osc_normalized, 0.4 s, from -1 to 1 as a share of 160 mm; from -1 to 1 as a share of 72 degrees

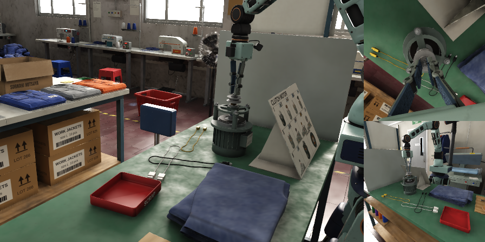R 508 -109 263, 0 0 -100, -86 50 0, 15. Base. Camera 64 1067 520, 48 -82 -31, -86 -51 5

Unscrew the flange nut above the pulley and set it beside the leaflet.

[0.002, -0.001, -0.040, 0.000, 0.000, 0.000, 1.00, 0.000, 0.000, 0.000]
